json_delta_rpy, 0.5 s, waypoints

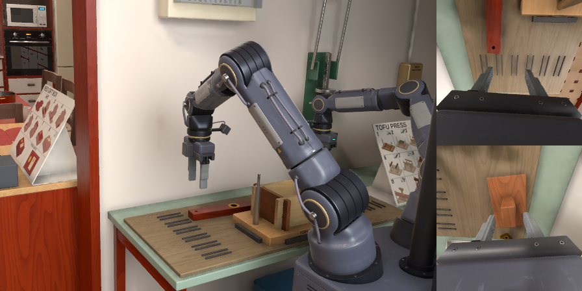R 611 -297 911, 0 0 -100, 99 15 0, 55. L 534 254 953, 0 0 -100, -100 8 0, 64. Base. Camera -591 919 1402, 81 -53 -25, -53 -84 5

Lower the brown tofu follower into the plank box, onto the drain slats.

{"right": {"position": {"x": 0.0, "y": 0.2, "z": -12.1}}, "left": {"position": {"x": 0.1, "y": -0.1, "z": 0.0}}, "base": {"forward": -0.1, "left": 0.0, "turn_left": 0.0}}
